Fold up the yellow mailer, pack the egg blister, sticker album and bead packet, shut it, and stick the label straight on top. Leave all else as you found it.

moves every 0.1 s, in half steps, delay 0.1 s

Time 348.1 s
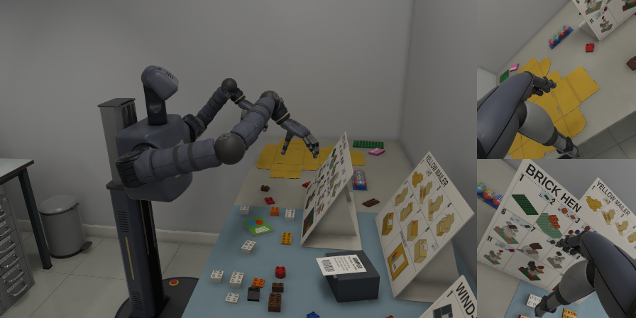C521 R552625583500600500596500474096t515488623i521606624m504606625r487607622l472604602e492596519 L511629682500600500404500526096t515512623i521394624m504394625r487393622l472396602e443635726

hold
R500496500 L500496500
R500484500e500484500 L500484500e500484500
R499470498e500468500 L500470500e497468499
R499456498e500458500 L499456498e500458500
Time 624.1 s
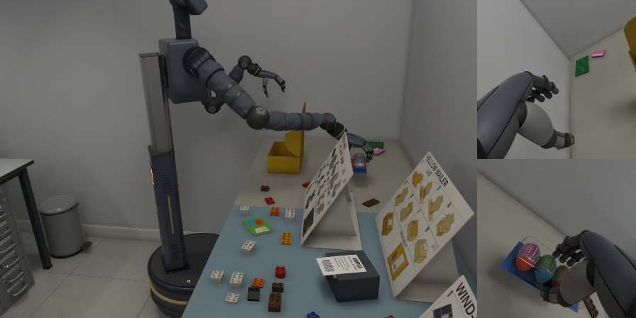C521 R624653638520598497596480480052t516512624i521579625m504579625r487579621l473578609e516599617 L544604761526597502404526493072t515496625i521409625m504409625r487409622l473407608e459622781

R497404537505488492500
R498400542506488491500
R494402544505488490500t498519497e502474477
R490402544504488488500
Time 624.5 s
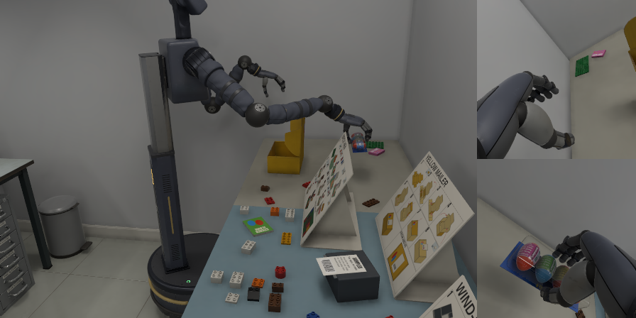C521 R624633646526596503596474487052t516512624i521579625m504579625r487579621l473578609e516596612 L544604761526597502404526493072t515496625i521409625m504409625r487409622l473407608e459622781

R482404547503488486500
R469410549502488480500
R462416552501488476500
R454428552499490472500
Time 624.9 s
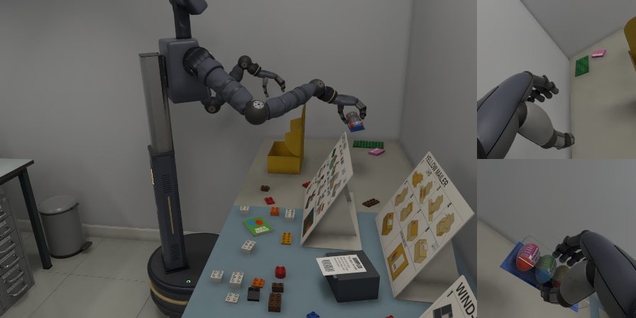C521 R620613657538592507592462495052t515512624i521579625m504579625r487579621l473578609e515592607 L544604761526597502404526493072t515496625i521409625m504409625r487409622l473407608e458622781

R450436552498492471500
R450444552498492471500
R450446552498494471500
R448444556497498469500e490522511
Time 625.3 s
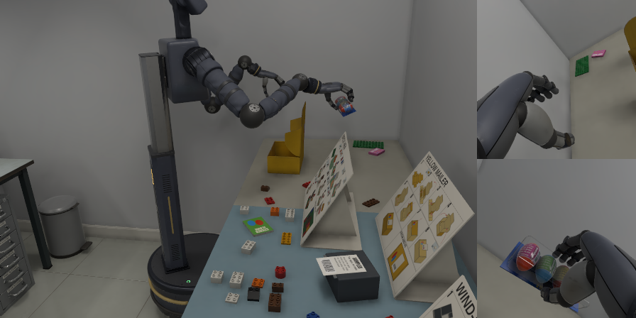C521 R610599668557582508582443501052t515512624i521579625m504579625r487579621l473578609e510594605 L544604761526597502404526493072t515496625i521409625m504409625r487409622l473407608e458622781

R446440561496498467500
R450442559495500470500
R451450554495504477500
R441462553494506483500
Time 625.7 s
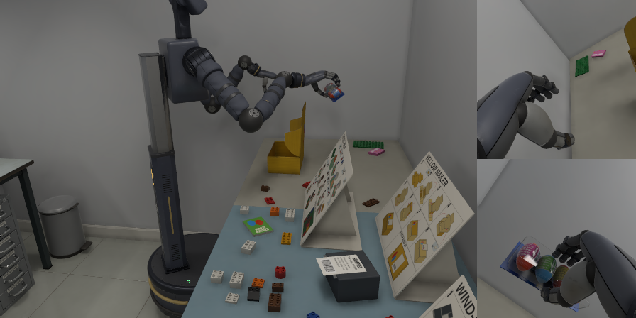C521 R599586680574567506567426503052t515512624i521579625m504579625r487579621l473578609e509600609 L544604761526597502404526493072t515496625i521409625m504409625r487409622l473407608e458622781

R429474553493506485500
R416492550491506489500e498532542
R405510545490508495500e489534540
R403526537491508501500e479538541
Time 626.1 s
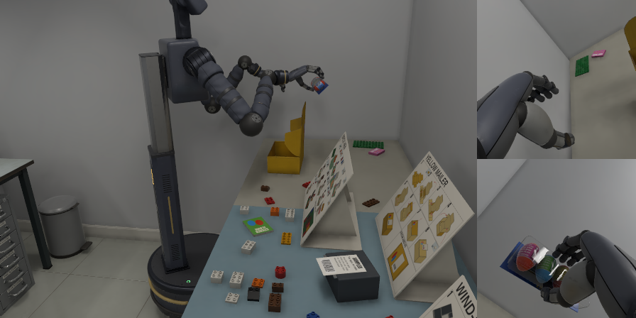C521 R583581691580559499559420504052t515512624i521579625m504579625r487579621l473578609e510607619 L544604761526597502404526493072t515496625i521409625m504409625r487409622l473407608e459622781

R404540531493508504500e470542540
R407550525493508507500
R410556523492508510500
R416562519494510513500
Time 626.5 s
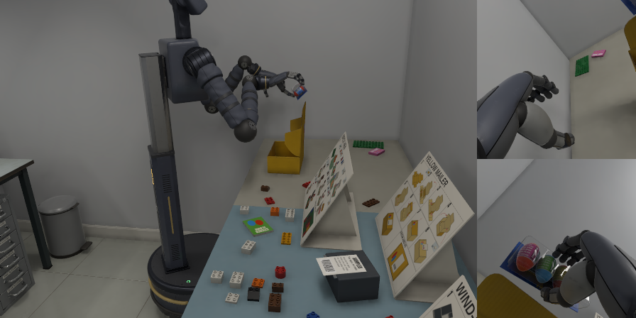C521 R563590697578561491562422505052t515512624i521579625m504579625r487579621l473578609e504615627 L544604761526597502404526493072t515496625i521409625m504409625r487409622l473407608e459622781

R419570517496512517500
R427578515497512518500e431540533
R435584512499512522500e402546535
R450590507502514527500e396540536
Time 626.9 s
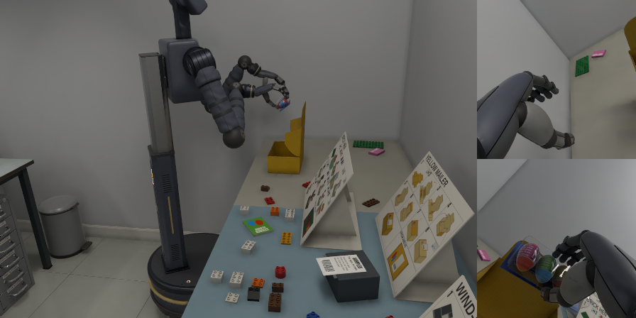C521 R546605700570570484571429501052t515512624i521579625m504579625r487579621l473578609e491624635 L544604761526597502404526493072t515496625i521409625m504409625r487409622l473407608e459622781

R468590501506516529500
R487582498508516528500
R504574495510516527500
R516572492512514528500
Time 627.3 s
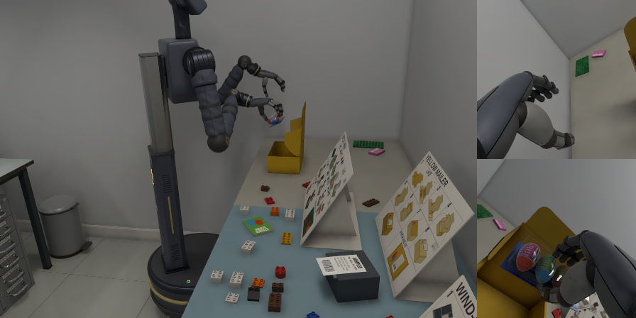C521 R540624700552583481583445489052t515512624i521579625m504579625r487579621l473578609e474630641 L544604761526596502404526493072t515496625i521409625m504409625r487409622l473407608e459622781

R523574491515514528500
R529576489518516529500e507500503
R537572487518516529500e518498498
R540566485516514526500e515498502
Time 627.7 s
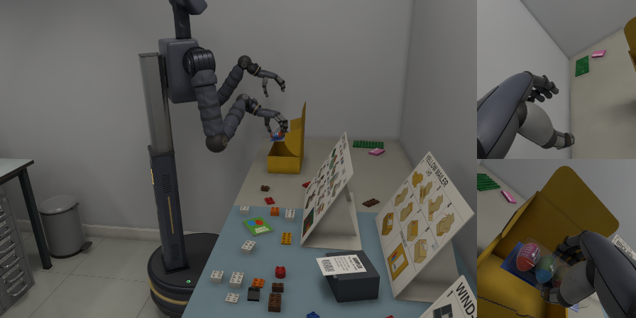C521 R544640698531594486590466473052t515512624i521579625m504579625r487579621l473578609e472631643 L544604761526596502404526493072t515496625i521409625m504409625r487409622l473407608e459622781

R535558488515510521500
R520534495510506513500
hold
hold
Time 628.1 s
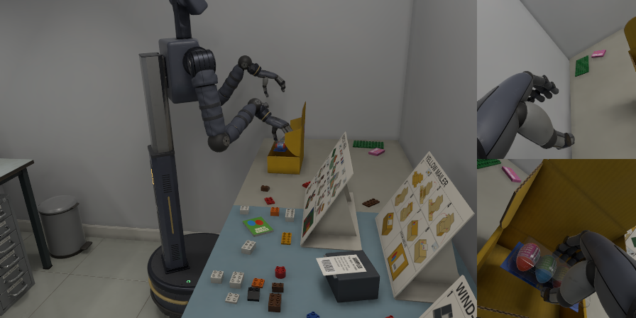C521 R550651696518598493592481465052t515512624i521579625m504579625r487579621l473578609e474631644 L544604761526597502404526493072t515496625i521409625m504409625r487409622l473407608e458622781

R499498498
hold
hold
hold
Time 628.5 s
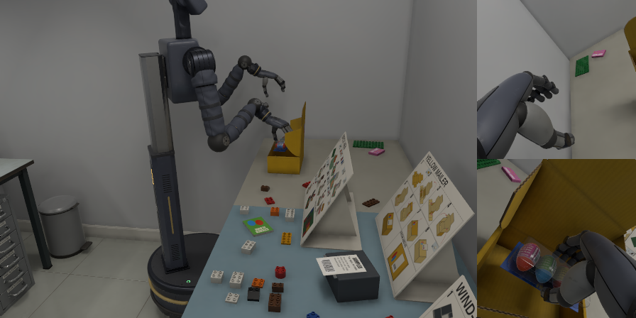C521 R550651696518598493592481465052t515512624i521579625m504579625r487579621l473578609e474631644 L544604761526597502404526493072t515496625i521409625m504409625r487409622l473407608e458622781

R500500500
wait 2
R518524498
R532548499
R532566499
R521572499500502500500
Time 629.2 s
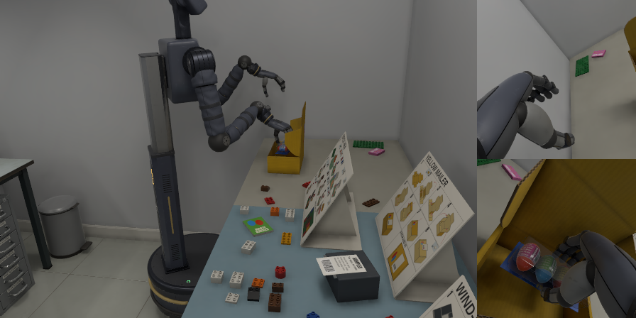C521 R553656696518598493592481465052t515512624i521579625m504579625r487579621l473578609e475630644 L544604761526596502404526493072t515496625i521409625m504409625r487409622l473407608e459622781

R509570499e499500498
R502560499
R500544500
R498530501t498514499i500494500m500496500r500499500l500499500
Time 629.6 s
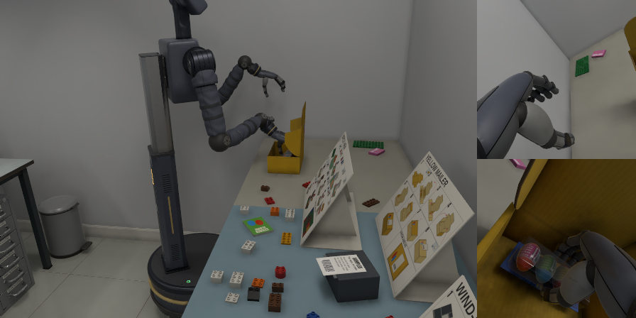C521 R556670696518598493591481464052t515512624i521579625m504579625r487579621l473578609e475630644 L544604761526597502404526493072t515496625i521409625m504409625r487409622l473407608e459622781

R498516501t499505500i500498500m500499500
Rt500499500i500501500m500501500r500501500l500501500
Rt500498500i500502500m500502500r500502500l500502500
Rt500497500i500503500m500503500r500504500l500503500
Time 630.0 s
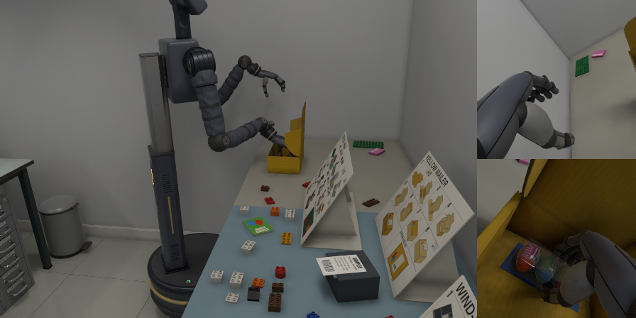C521 R556675696518598493591481464054t515511624i521580625m504579625r487579621l473578609e474631644 L544604761526597502404526493072t515496625i521409625m504409625r487409622l473407608e459622781

Rt500496500i500504500m500504500r500505500l500505500
Rt500493500i500508500m500508500r500509500l501510500
Rt500496500l500508500
Rm500505500
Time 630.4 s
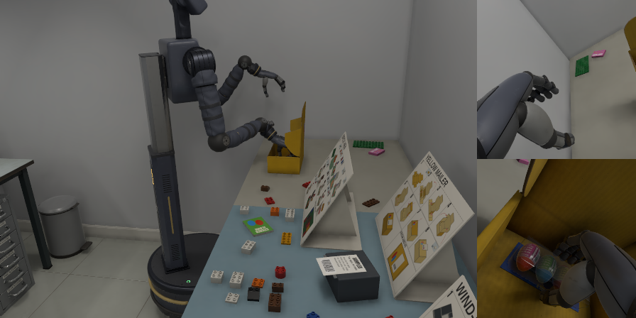C521 R556675696518598493591481464064t515506625i521585625m504584625r487585622l473585609e474631644 L544604761526597502404526493072t515496625i521409625m504409625r487409622l473407608e458622781

Rl499502499
hold
hold
R498468501l500501500 L492476498500500493500e502490527
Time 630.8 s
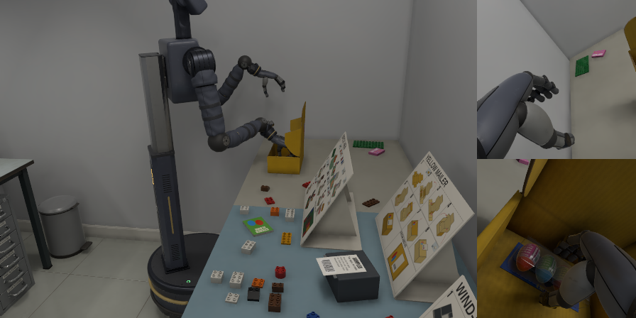C521 R556675696518598493591481464070t515504624i521589625m504589625r487590621l472591608e474631644 L544604761526597502404526493072t515496625i521409625m504409625r487409622l473407608e459622781

R494434501 L483452496502500485500e505480553
R483412503 L479442497502500480500e506478555
R470410505500498500500t500498500i500503500m500503500r500502500l500502500 L481446495501500483500e506486529
R458418500500496500500 L488466496501500490500e504492510
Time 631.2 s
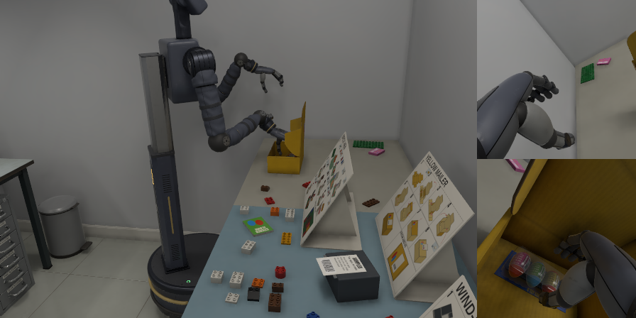C521 R554663696518598493591480464070t515504624i521589625m504589625r487590621l472592608e474631644 L542596760535594503407535493072t515496625i521409625m504409625r487409622l473407608e459619789

R451432493500494500500t500496500i500504500m500504500r500504500l500503499 Le501498502
R449450487500492500500t500496500i500503500m500503500r500504500l500503499
R451464486498490501500t500496500i500504500m500504500r501504500l500505498
R452470487497490499500t500496500i500504500m500504500r501504500l500504498
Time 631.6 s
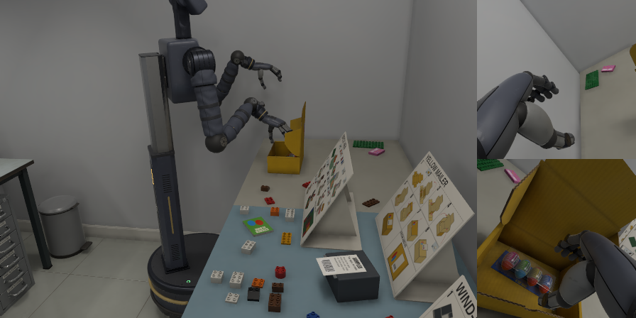C521 R544648695519598494593480468078t515500624i521593625m504593625r487594622l472594607e471631641 L540591760539592503408539494072t515496625i521409625m504409625r487409622l473407608e460618790

R451472486499490498500t500496500i500504500m500504500r500504500l500504498e480496468
R451472486500490500500t500496500i499504500m500504500r500505500l500504498e482494467
R457474487500492500500r500503500
R474484492
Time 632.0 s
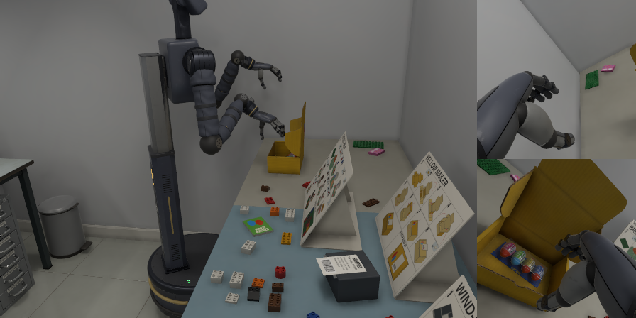C521 R534641692520598495595479476088t515495624i521599625m504598625r488599622l473597606e466630634 L540591760539592503408539494072t515496625i521409625m504409625r487409622l473407608e460618790

R491496496500498500500
hold
R501500502
B500500499
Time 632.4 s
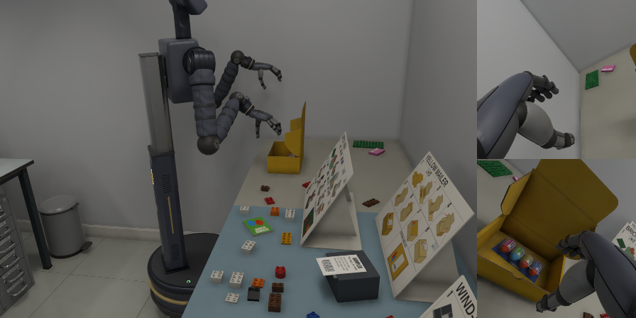C521 R531639691520598495595479478091t515494624i521600625m504599625r488600622l473600605e464629632 L540591760539592503408539493072t515496625i521409625m504409625r487409622l473407608e460618790

B500500494
B500500483
B500500469
R501500497 L502500496 B500500457
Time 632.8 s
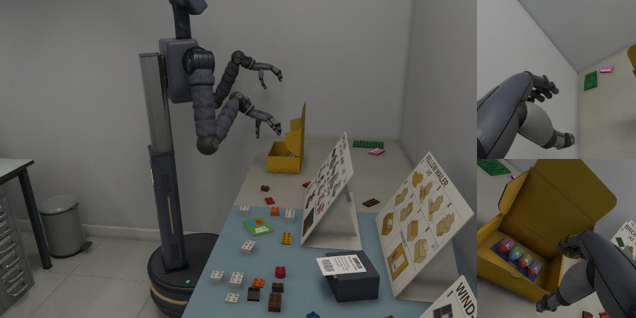C521 R530639689520598495595479476091t515494624i521600625m504599625r488600622l473600605e463629631 L542591758539592502408539495072t515496625i521409625m504409625r487409622l473407608e462618789

R500500496 L501500494 B501500447
R500500496 B501500438
B500500431
B500500426
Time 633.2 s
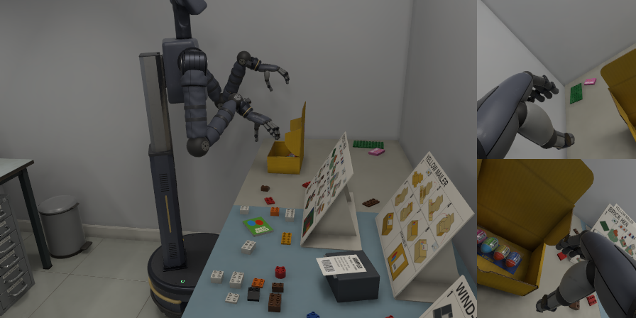C521 R527639673519598492590479462091t515494624i521600625m504599625r488600622l473600605e452629626 L549591739539592497408539509072t515496625i521409625m504409625r487409622l473407608e475618783

L499498498 B501500424
B501500422
B501500423
B501500427
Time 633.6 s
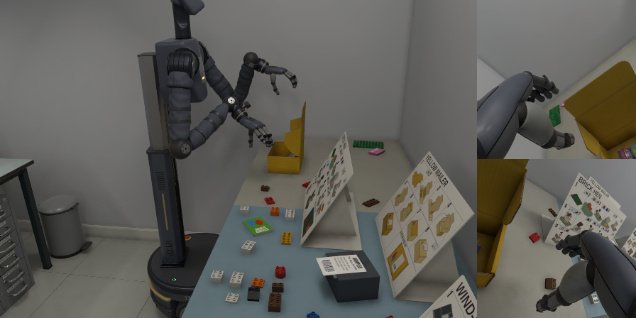C521 R518639651517598488579479442091t515494624i521600625m504599625r488600622l473600605e434629622 L554591710537592488413539530072t515496625i521409625m504409625r487409622l473407608e492618770

B501500433
L498500501 B501500440
B501500449
B501500460
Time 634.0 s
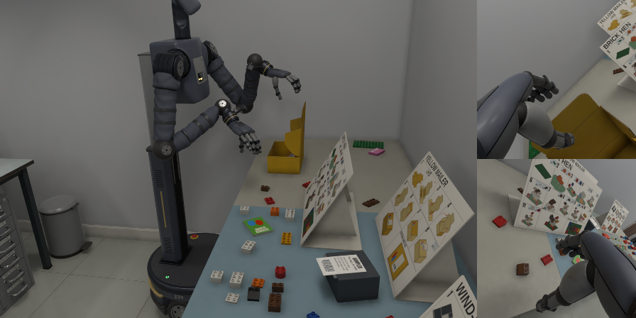C521 R506639634514598485566479427091t515494624i521600625m504599625r488600622l473600605e418629622 L553591684534592481421539547072t515496625i521409625m504409625r487409622l473407608e504618755

R501500502 B501500472
L500500504 B501500484
R502500503
hold
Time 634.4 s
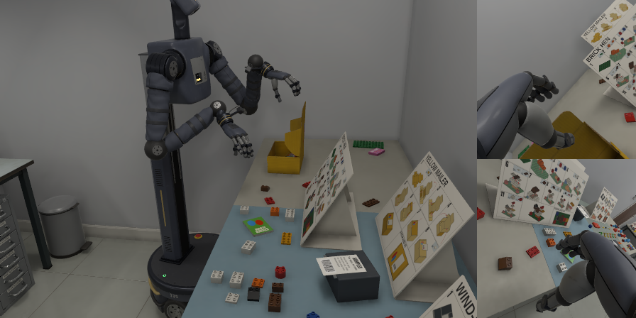C521 R500639626513598484559479422091t515494624i521600625m504599625r488600622l473600605e411629624 L551591673532592478425539554072t515496625i521409625m504409625r487409622l473407608e509618748

hold
hold
hold
R508508467501488502500t500499500i500501500m500501500r500501500 L512494528501498502500
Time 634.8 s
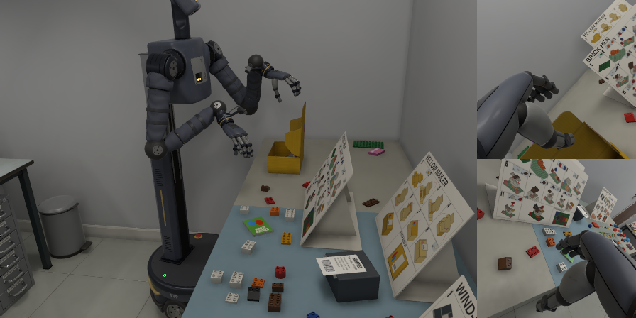C521 R500639627513598483559479422091t515494624i521600625m504599625r488600622l473600605e411629624 L551591673532592477425539554072t515496625i521409625m504409625r487409622l473407608e509618748

R516518434500474504500m500502500 L525488560501496502500
R518520416501466506500 L533486580502496503500
R518518416503464508500t500499500i500501500r500501500l499502499 L536486588502494503500
R518514423501462506500e475442403 L538484592502494503500
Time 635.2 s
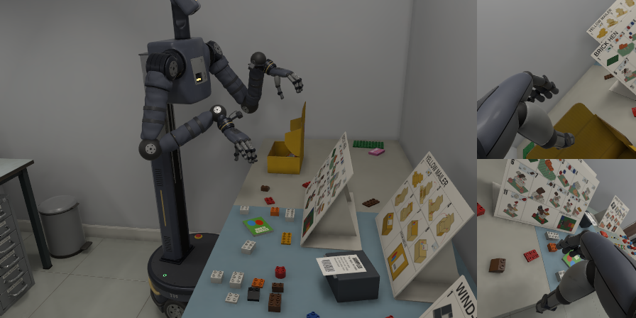C521 R503643616512598486571482432094t515493624i521601625m504601625r488601622l473600605e407624611 L556590683531593479424538553072t515496625i521409625m504409625r487409622l473407608e510617755

R516514431503462505500m500501500r500502500e477436406 L538482592502494503500
R513512438503462505500r500501500 L535484584502494503500
R511510442501462506500t500499500i500501500m500502500r500501500l500502499 L529488569502496503500
R508510445501462506500r500501500 L518492541
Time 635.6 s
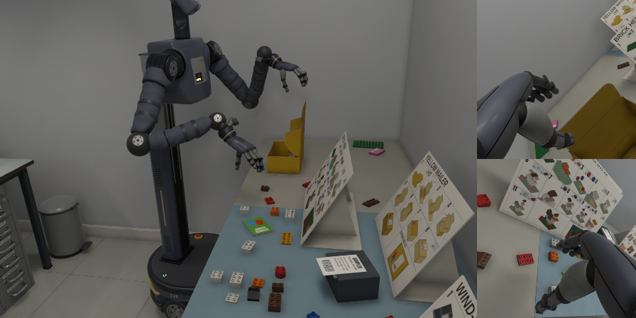C521 R506646601510599491588487454095t515492624i521602625m504602625r488603622l472601604e403612592 L564586703530594481421535550072t515496625i521409625m504409625r487409622l473407608e511614767

R510512447503462505500t500499500
R510514447503462505500r500501500
R508514445503462505500t501499500i500502500m500501500r500501500
R506516442503462505500
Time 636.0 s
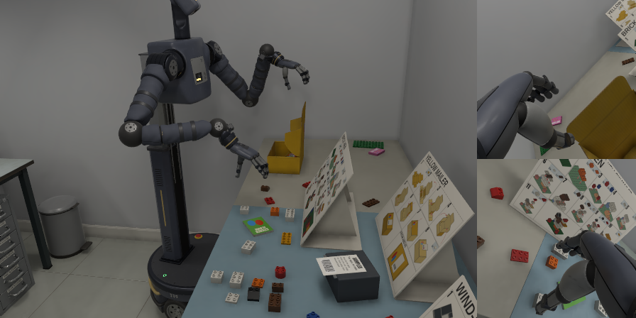C521 R508649589507600495598492481096t515491624i521602625m504603625r488604622l472602603e402598579 L566585708529594482420534549072t515496625i521409625m504409625r487409622l473407608e511613770

R507518439503464505500t500499500
R507520435500468504500
R507520428500468504500l500501500
R503526414503466505500
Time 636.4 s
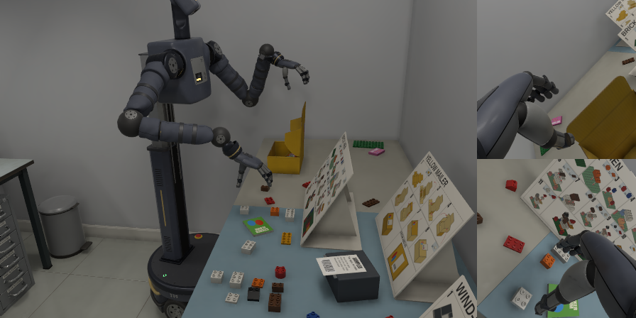C521 R509653577504600498600496507096t515490624i521604625m504604625r488604622l472602603e406586571 L566585708529594482420534549072t515496625i521409625m504409625r487409622l473407608e511613770

R504528404503466505500
R503528406502470503500
R503524421501474502500
R500514455
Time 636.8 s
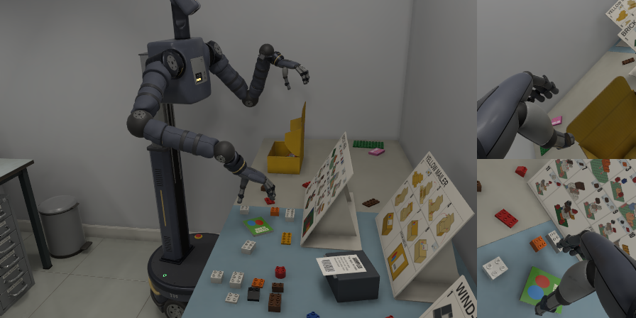C521 R510658557500600500595500530096t515490624i521604625m504604625r488604622l472601604e415588570 L566585708529594482420534549072t515496625i521409625m504409625r487409622l473407608e511613770

R500504486498494501500
hold
hold
hold
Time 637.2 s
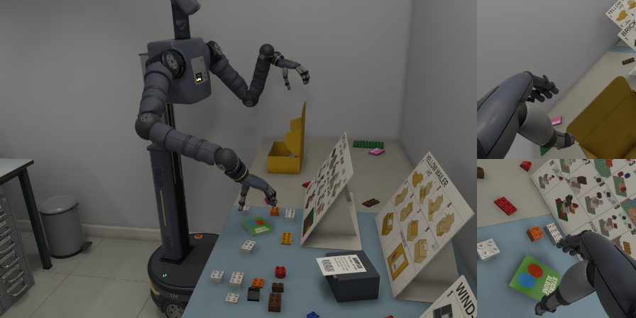C521 R510660551500600500593500537096t515490624i521604625m504604625r488604622l472601604e420591571 L566585708529594482420534549072t515496625i521409625m504409625r487409622l473407608e511613770

hold
hold
L501500502
L501500502
hold
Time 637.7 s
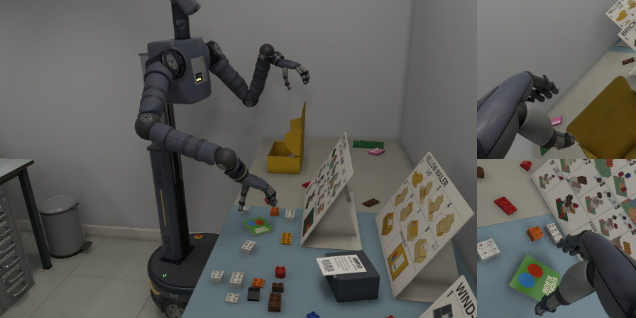C521 R510660551500600500593500537096t515490624i521604625m504604625r488604622l472601604e420590571 L566585708529594482420534549072t515496625i521409625m504409625r487409622l473407608e511613770

hold
R501530497
R502558496
R502570496
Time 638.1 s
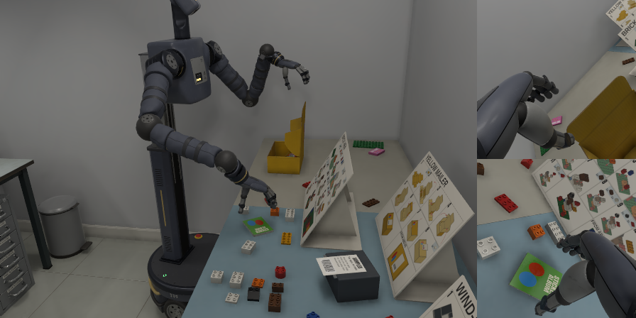C521 R510664551500600500593500537096t515490624i521604625m504604625r488604622l472601604e421592571 L566585708529594482420534549072t515496625i521409625m504409625r487409622l473407608e511613770

R502564496
R502554499
R500540500
R500520500
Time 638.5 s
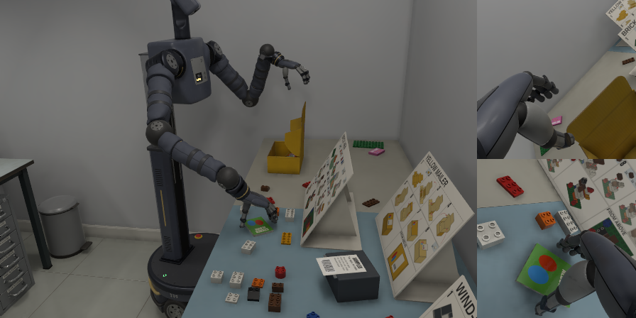C521 R511677550500600500593500537096t515490624i521604625m504604625r488604622l472601604e427599576 L566585708529594482420534549072t515496625i521409625m504409625r487409622l473407608e511613770

R500506500 L500500500
hold
Rt500506501i500494501m500496500r500496500l500496502
Rt500514501i500485501m500488500r500488500l500490505
Rt500513500l500489505
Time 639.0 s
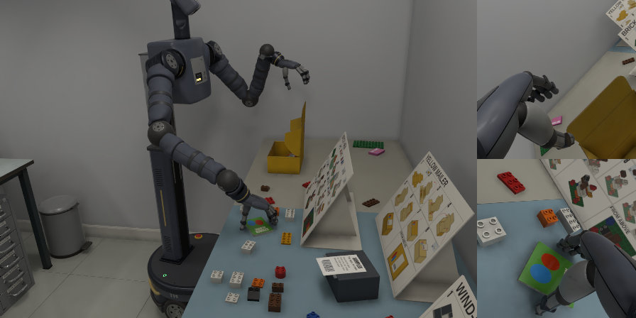C521 R511679550500600500593500537096t515491624i521602625m504604625r488604622l472600604e429600577 L566585708529594482420534549072t515496625i521409625m504409625r487409622l473407608e511613770

Rt500510500i500489500m500487501r500489500
Rt500503500i500497500m500489501r500496500
Rt500504500i500499500m501500500r500496500
Rt501510501i500496501m500503500
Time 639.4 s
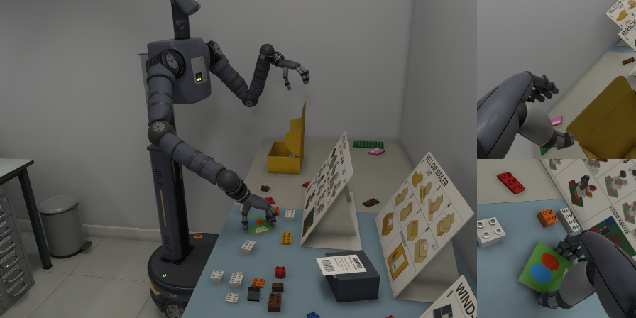C521 R511678550500600500593500537073t515502624i521590626m504591626r488590622l472589609e429600577 L566585708529594482420534549072t515496625i521409625m504409625r487409622l473407608e511613770

Rt501516500i500494500m500502499l500501500
Rt500514500i500493500m500501500
Rt500514500i500490500m500498500l500499500
Ri500489500m500496500l500498500
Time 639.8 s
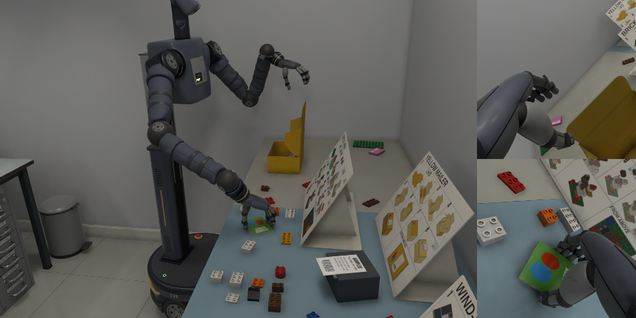C521 R510679550500600500593500537071t516505625i521591625m504592625r488590622l472590609e428600577 L566585708529594482420534549072t515496625i521409625m504409625r487409622l473407608e511613770

hold
R500500500m500497500
R500488500
R500474500
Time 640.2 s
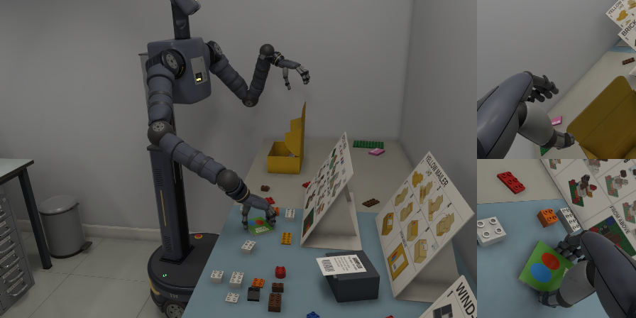C521 R511678550500600500593500537071t515505625i521590625m504591625r488590622l473587609e428600577 L566585708529594482420534549072t515496625i521409625m504409625r487409622l473407608e511613770

R500452500
R500436500
R500432500
R500440500
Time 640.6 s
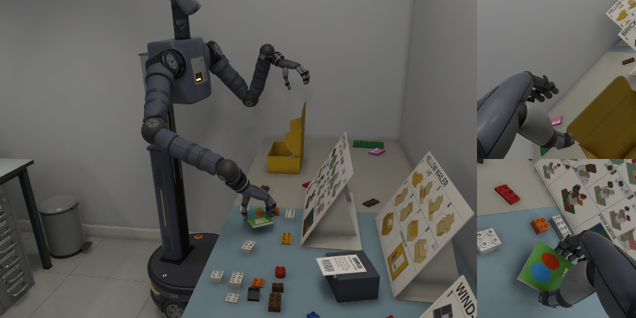C521 R510668550500600500593500537071t515505625i521590625m504591625r488590622l473587609e424596574 L566585708529594482420534549072t515496625i521409625m504409625r487409622l473407608e511613770

R500464500
hold
hold
hold
